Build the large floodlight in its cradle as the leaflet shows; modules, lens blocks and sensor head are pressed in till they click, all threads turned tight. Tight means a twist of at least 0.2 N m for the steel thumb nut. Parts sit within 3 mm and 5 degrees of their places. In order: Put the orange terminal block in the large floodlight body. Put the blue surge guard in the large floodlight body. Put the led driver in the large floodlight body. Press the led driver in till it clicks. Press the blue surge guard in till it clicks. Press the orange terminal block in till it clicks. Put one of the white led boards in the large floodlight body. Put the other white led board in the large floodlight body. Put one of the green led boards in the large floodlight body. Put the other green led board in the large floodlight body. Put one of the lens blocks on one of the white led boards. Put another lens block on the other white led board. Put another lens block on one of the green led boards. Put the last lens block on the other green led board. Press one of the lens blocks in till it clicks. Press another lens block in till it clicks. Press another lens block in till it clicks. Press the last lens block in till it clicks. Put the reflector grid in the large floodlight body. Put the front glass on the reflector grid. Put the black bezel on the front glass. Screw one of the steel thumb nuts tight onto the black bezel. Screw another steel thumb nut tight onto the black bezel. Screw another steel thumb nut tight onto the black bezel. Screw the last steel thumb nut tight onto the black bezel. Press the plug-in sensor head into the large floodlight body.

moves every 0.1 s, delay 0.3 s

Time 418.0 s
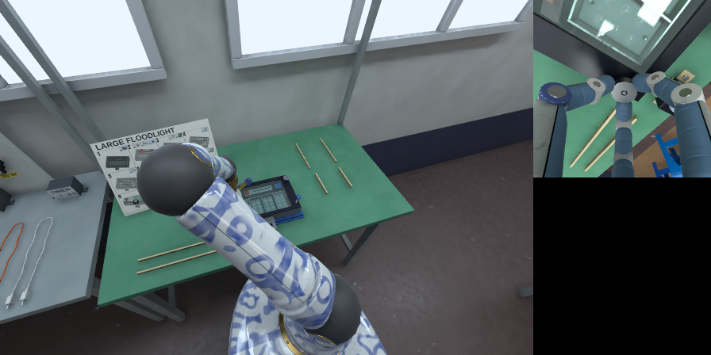C550 R469681354499600500522500403021t500483646i517511647m485511646e470559298

R502500500500442499500t500497500i501499499m498502500
R501500500500442499500t500496500i503500499m497502500e520489514
R500500500500442499500m497502500
R501500500500442499500m498502500
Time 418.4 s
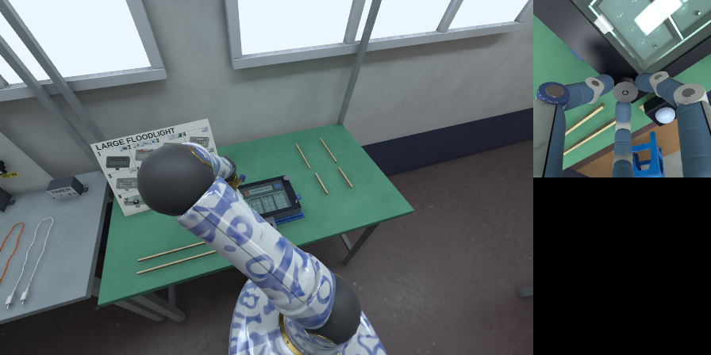C550 R469681354500600500566500425026t500481646i519513647m482512646e470559298

R501500499500443499500t500499500
R500500499500443500500t500498501m499500500
R500500500500443500500m499499500
R501500500500442499500t500498501i500499500
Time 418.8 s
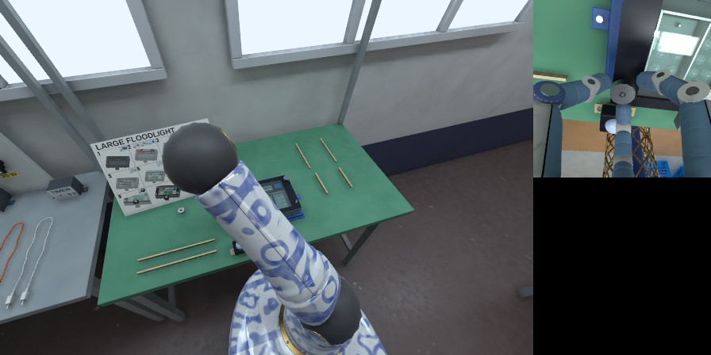C550 R469681354500600500600500502032t500478646i521513647m480514647e478555304

R501500500500442499500
R500500500500443500500m500499500
R500499500500443500500
R501500500500443499500
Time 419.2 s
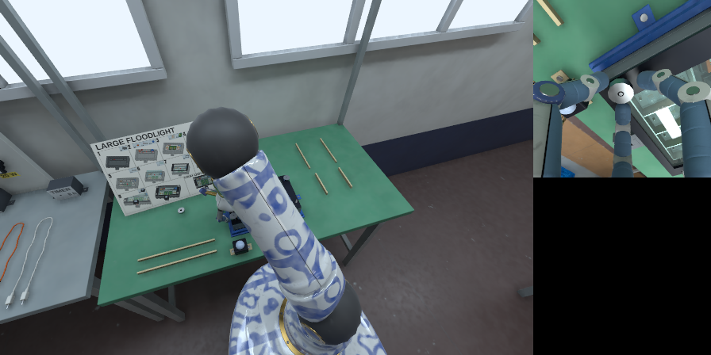C550 R469681354500600500562500578034t500476647i522513647m479513647e485552309

R501500500500442499500
R500500500500442499500
R500500500500443499500
R500500500499443500500
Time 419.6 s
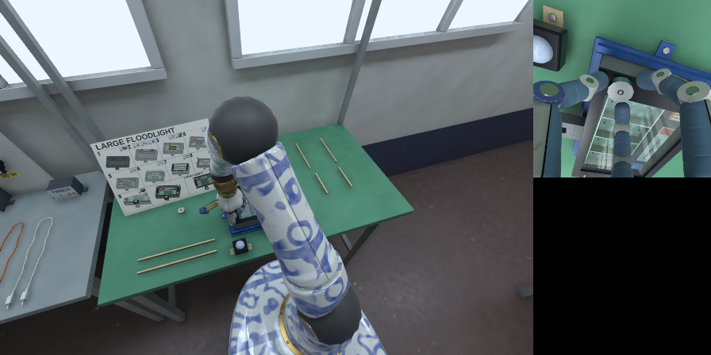C550 R469681354500600500480500598034t500476647i522512647m479513647e492551313

R500500500499443500500
R501500499500443499500
R500500499500443499500
R500500500500443500500
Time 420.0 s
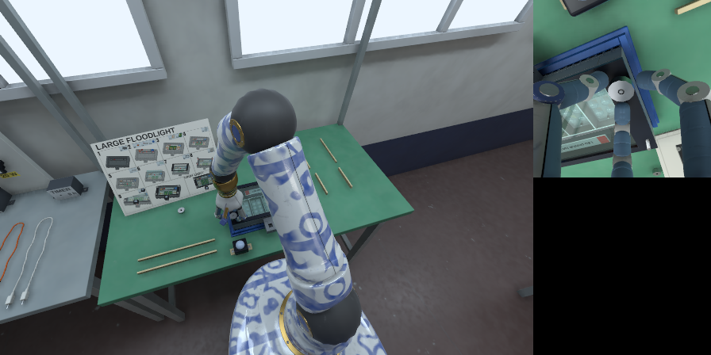C550 R469681354500600500412500547034t500476647i522512647m479513647e499551318

R501500500500443500500
R501500499500443500500
R500501499500443500500
R500501500500443499500
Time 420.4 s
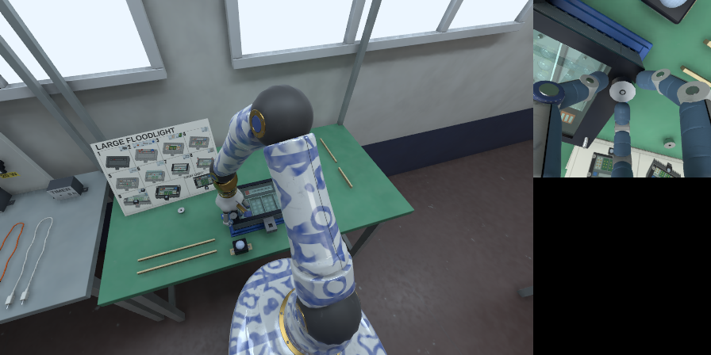C550 R469681354500600500407500463034t500476647i522512647m479513647e505552323

R500500500500442499500
R500500500500442500500
R501500500500442500500
R501500499500442500500
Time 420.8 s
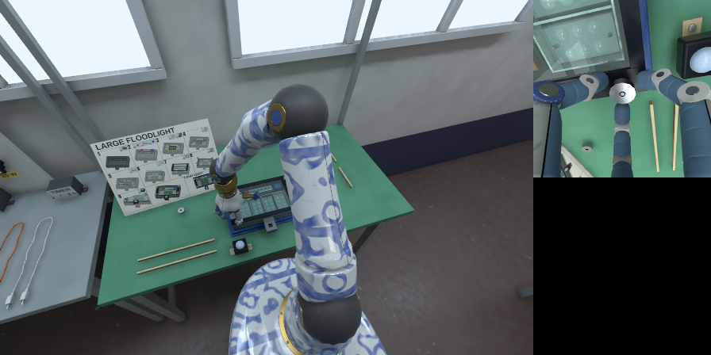C550 R469681354500600500469500405034t500476647i522512647m479513647e512554328

R500500499500443500500
R500501499499443500500
R500501500499447500500
R500500501500466500500
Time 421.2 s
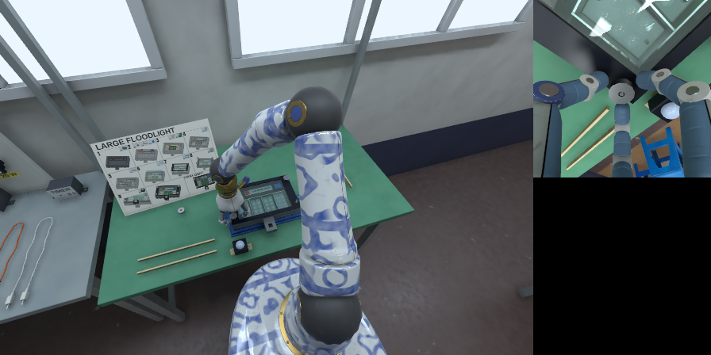C550 R469680354500600500553500415034t500476647i522512647m479513647e520558333

hold
hold
hold
R500500500500501500500t500503500i497499500m502499500
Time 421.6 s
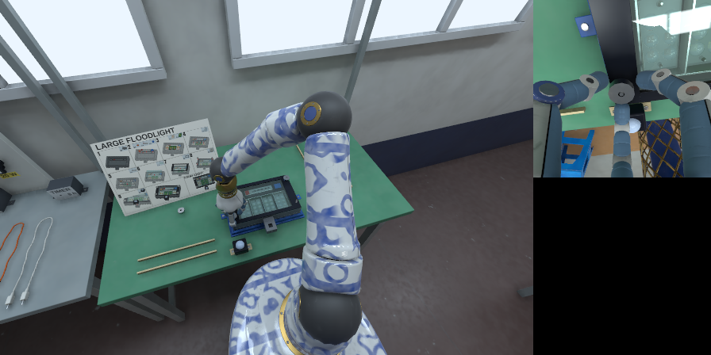C550 R469680354500600500593500462033t500476647i522512647m479512646e526562337

R500500500500502500500t500505500i495498500m504498500
R500500500500505500500t500505500i495497500
R500500500500511500500t500505500i498499500m504498500
R499499500500528500500t500501500i500500499m504498500
R500499500500545500500t500502499i497498499m500499500
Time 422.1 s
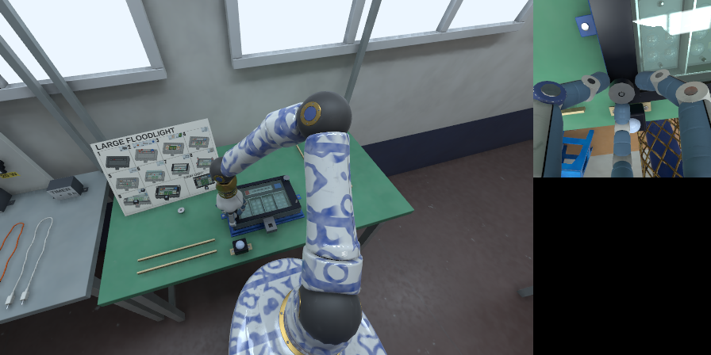C550 R469681354500600500592500461029t500478647i520512647m480512646e526562337

R501500501501553500500t500511495i486492493m510494494
R501500501501552500500t500519490i476486486m519488487
R500499500500539500500t500523487i471484480m527483480
R500499500500526500500i472485482
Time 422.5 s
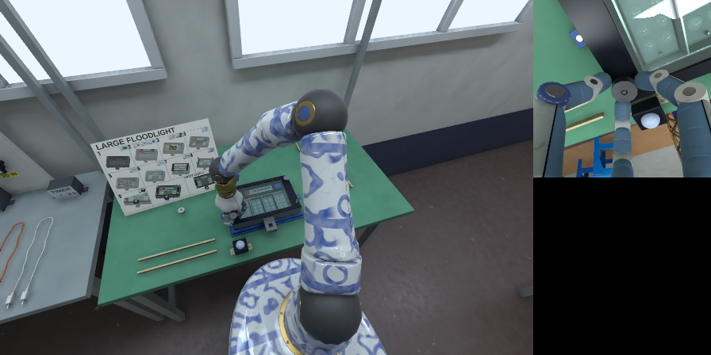C550 R469680354500600499570500428025t500480647i520511647m484510646e523560335

R500499501500519500500t500519490i476487485m522485485
R500498501500518500500t500515493i481489489m517487489
R500498501500518500500t500516492i480488488m518486488
R500499500500520500500t500518491i477487486m521484486
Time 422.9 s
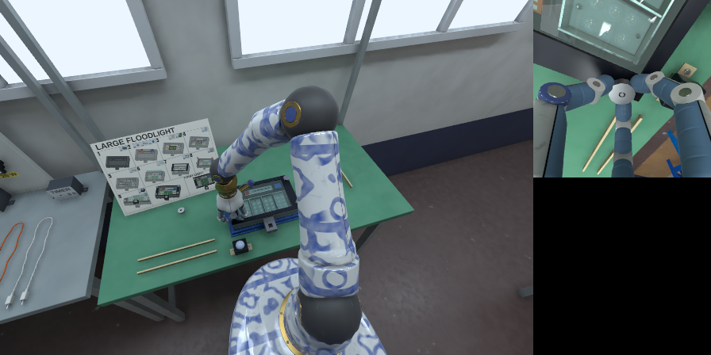C550 R469681354500600500516500401019t500483646i516509646m486510645e517557331

R500499500500532500500t500521489i474485483m523483483
R500498501500546501500t500522488i473485482m524482482
R500498501500552500500t500519489i476486484m522483484
R500498501500553500500t500521488i473485482m524482482
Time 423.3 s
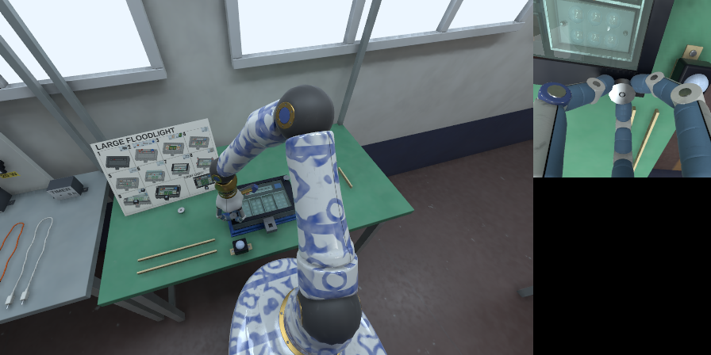C550 R469681354500600500488500401020t500482646i516509646m486510645e515556330

R500498501501554500500
R500498501501554500500
R499498501500554501500
R499498501500554501500
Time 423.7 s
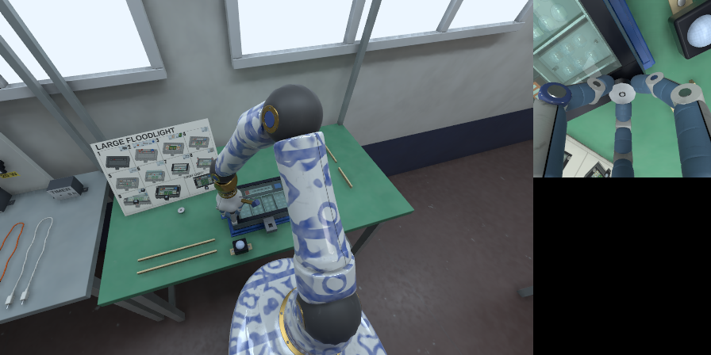C550 R469681354500600499423499436019t500483646i515510646m486510645e509553326

R500498501500554500500
R499498501500554500500
R499497501500554501500m523481482
R500497501501553501500
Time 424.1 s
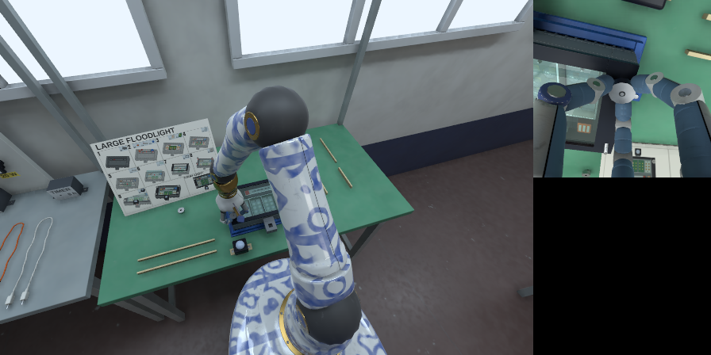C550 R469681354500600500401500512019t500482646i515509646m486510645e502552321

R500498501500554500500
R499497501500554500500
R499497501500554501500i476485483
R500497500501553501500
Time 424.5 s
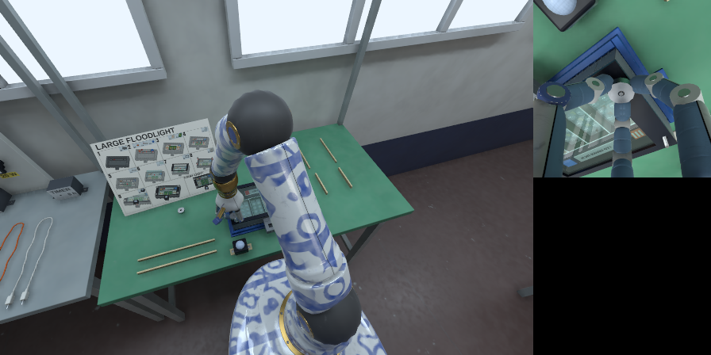C550 R469681354500600500441500581019t500482646i515509646m486509645e496551317

R500497500500553500500
R499497500500554500500
R499497500500554501500
R498497500501554501500t499523487i478484483
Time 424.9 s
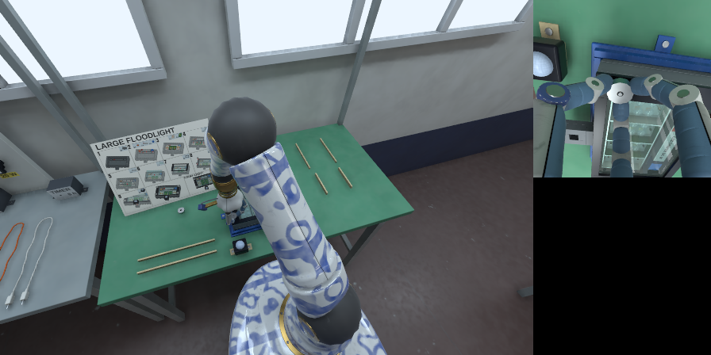C550 R469681354500600500518500598019t500481646i513510645m484508645e490551313

R498497500500554500500
R498497501500554501500
R498497501500554501500
R498497501500551500500t499522488i476486484m523478481e482506485
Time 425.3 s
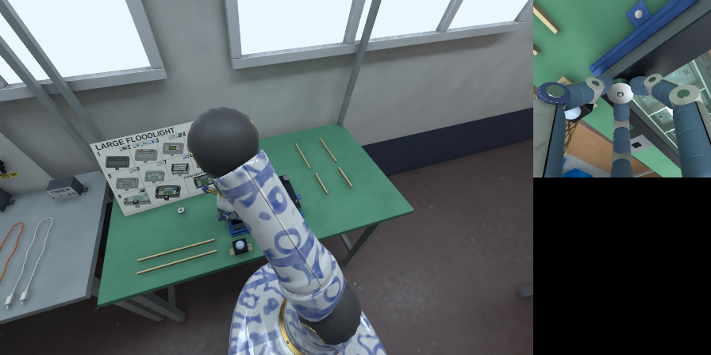C550 R469681354500600500584500554019t500481646i513509645m485508646e484553309

R498497501501539500500t499523488i475488484m522476480
R500500500500500500500
Rt499522488i474492484m518471481
Rt499521488m519471479
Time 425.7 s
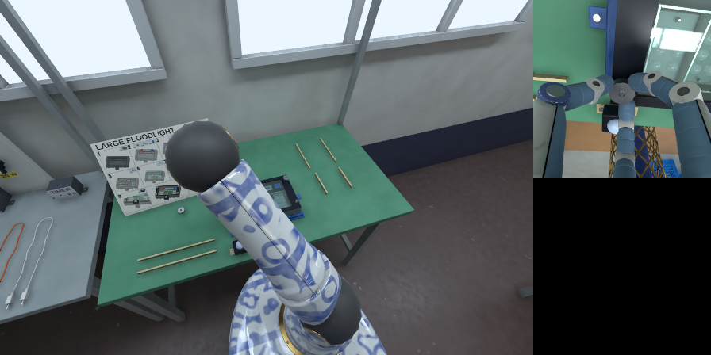C550 R469681354500600499598500478020t500482646i516506646m488514645e477555304

Rt499522488m518472481
Rt499522488i475492485
hold
R500500500500504500500i475493485m518471480
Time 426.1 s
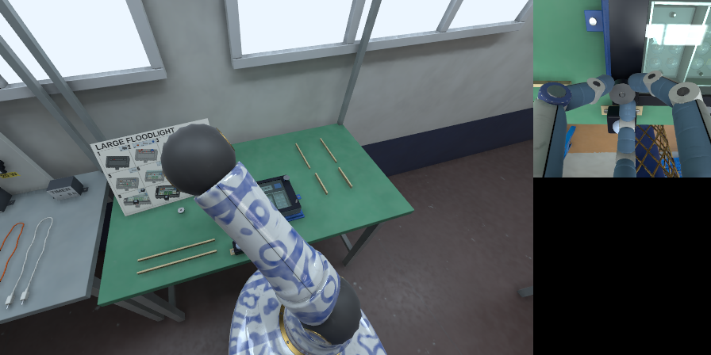C550 R469682354500600499598500478019t500482646i516507646m488514645e477555304

R500500500500510500500
R500499500500514500500i475494486m517470480
R499499499500515500500
R499499499500516500500t500524487i476497488m517468480
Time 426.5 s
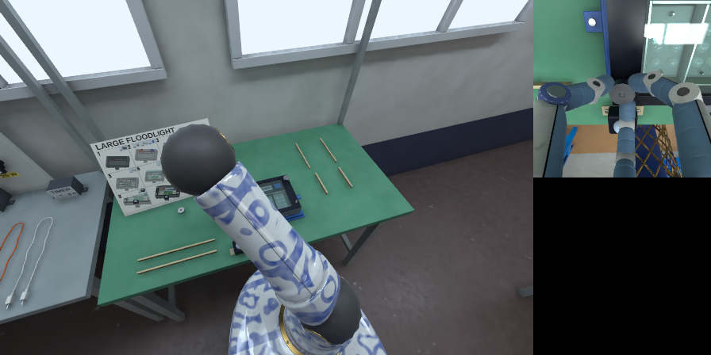C550 R469681354500600499597500474019t500482646i515507645m488514645e477555304

R499499498499516500500i477498488m516467479
R498499498499515500500
R498499498500515500500t500522487i477500488m516466479
R498499498500513500500
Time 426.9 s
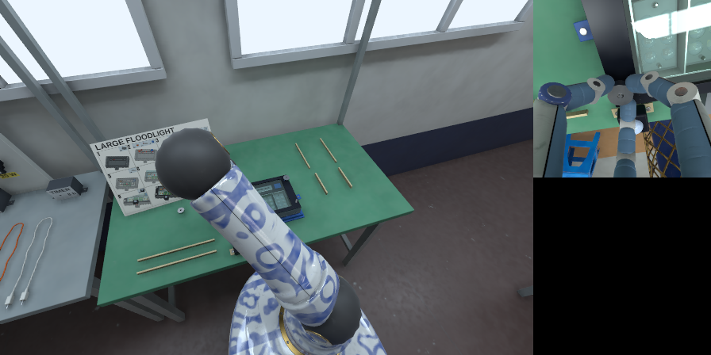C550 R470682354500600499588500453018t500483646i514505645m488515645e475556302

R498499499500509500500t500523487i477501489
R498499499500507500500i476502488
R498499499500506500500
R499499499500506500500t500521488i473502486m521473480
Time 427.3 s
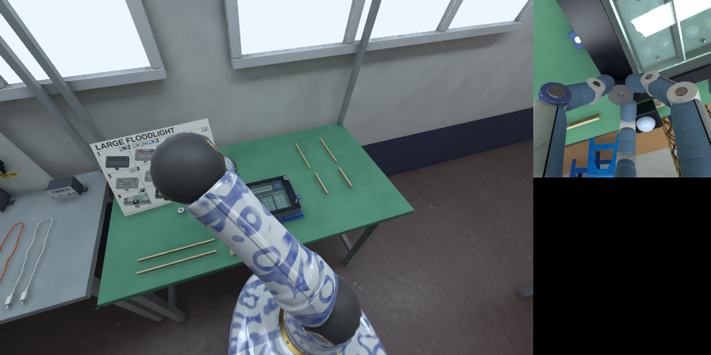C550 R470682354500600499578500438019t500483646i515504645m488515645e474557301

R499499499500506500500
R500500500500498500500
hold
Rt499520489i472502487
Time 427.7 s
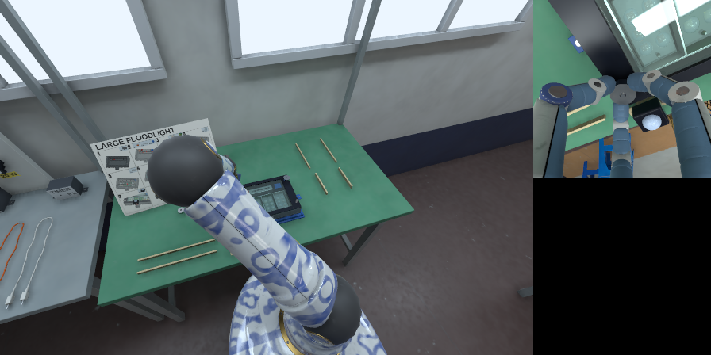C550 R469681354500600499573500432019t500484645i516505645m483508646e473557301

hold
hold
R500499499500499500500t500511494i485497493m515486490
R500499499500497500500t500501500i498500500m502498500
R500499499500497500500t500499500i501500500m499500500
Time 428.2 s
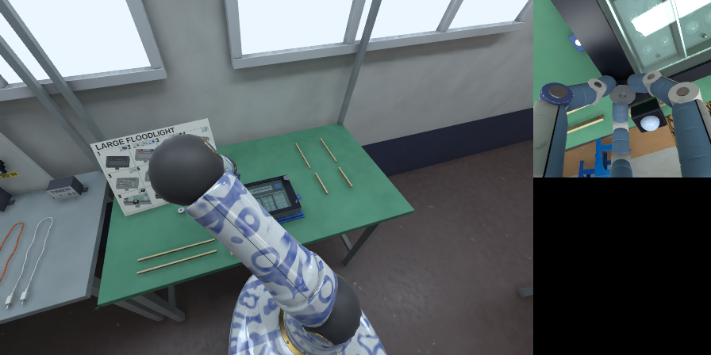C550 R470682354500600499575500434019t500484645i515506645m482508646e473557301

R500498500500495500500t500499500i501502500m499500500
R500493500500490500500t500499499i501502499m498500499
R500488500500483500500t500498499i501502499m498501499
R501484499500471500500t500492500i506506500m494504500
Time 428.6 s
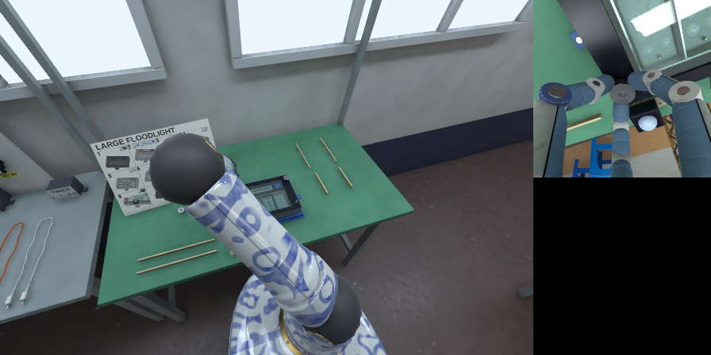C550 R469681354500600499578499438023t500482646i518506646m481509647e473557301

R501483500500463500500t500492501i506506501m496504501
R501489500500475500500
R500496500500491500500t500497501
Rm500501500
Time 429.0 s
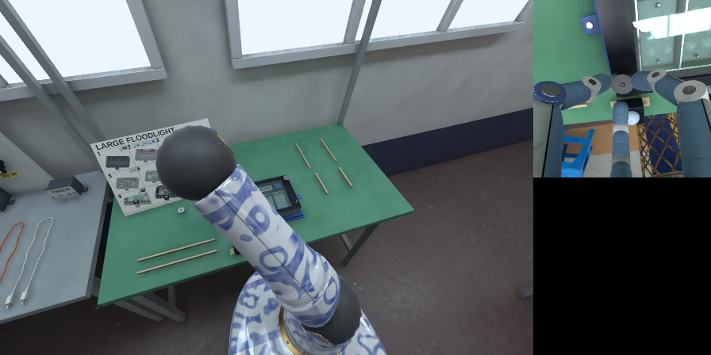C550 R470676354500600499595500468031t500477646i520510645m477511646e477553301

Ri501501500
R500498500500500500500
R497492501500496500500
R493487502500491500500
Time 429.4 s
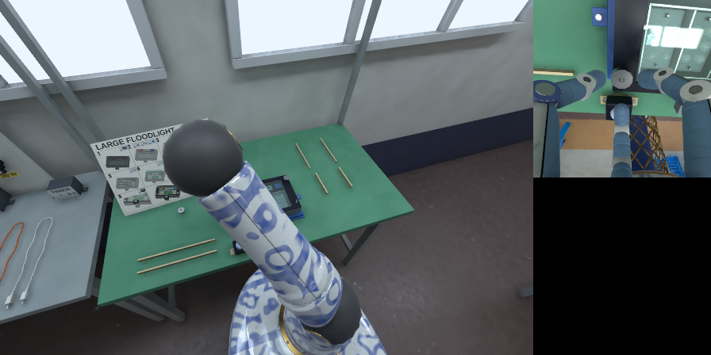C550 R470674354500600499599500483038t500473647i524513646m476513647e480551300

R484491504500480500500
R474498507500468500500
R469503509501458500500
R470506509501453500500
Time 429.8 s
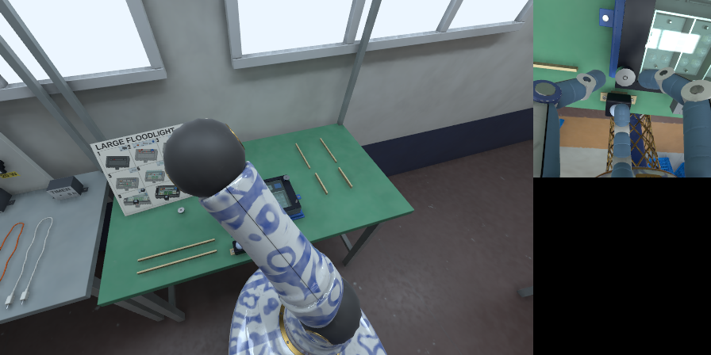C550 R467670355500600499600500494039t500473647i524514646m476514647e481550299

R472508508500450500500
R473509508500449500500
R474509507501449500500
R475508507501449500500
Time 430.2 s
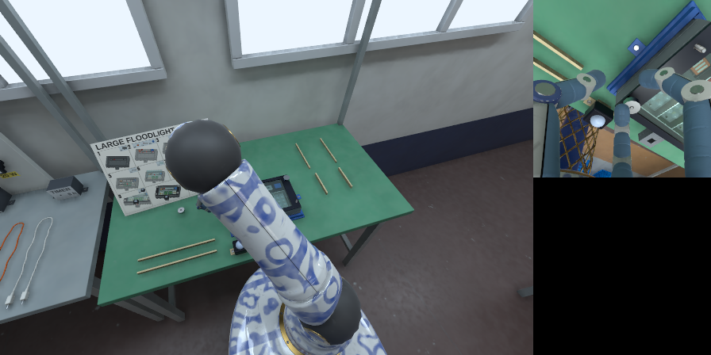C550 R454672358500600499583500556039t500473647i524514646m476514647e479553303

R476508507500449500500
R476509507500449500500
R475509507500449500500
R475508506500449500500
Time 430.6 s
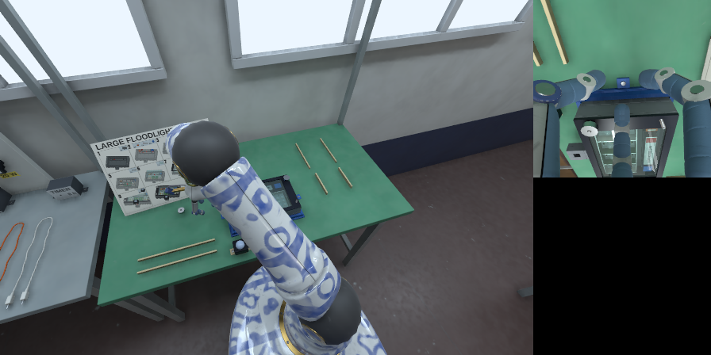C550 R443676362501600500520500598039t500473647i524514646m476514647e478559310

R475509507500449500500
R474510507500450501500
R473510507500452500500
R473509507501456500500
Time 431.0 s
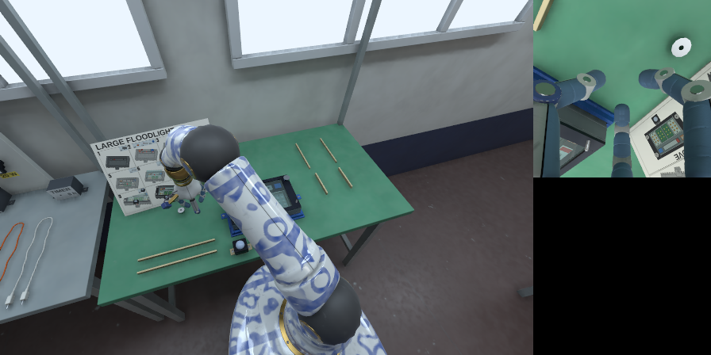C550 R432680365501600500446501584039t500473647i524514646m476514647e477566318

R475509507501462500500
R477508507500469500500
R480507505500478501500
R485506504500486501500
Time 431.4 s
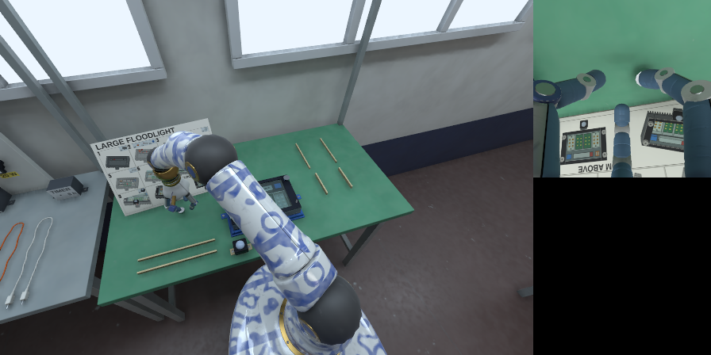C550 R420684368501600500404501529039t500473647i524514646m476514647e474576324

R491503502
R497501501501498500500
R500499500
hold
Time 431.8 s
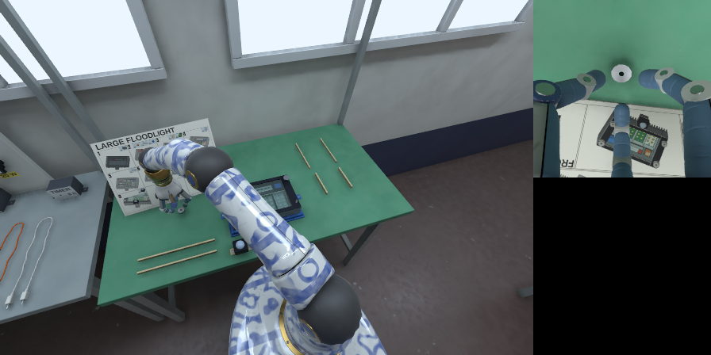C550 R412687370500600499400500500039t500473647i524514646m476514647e471587327

hold
hold
R501506500
R502514500
R502520500
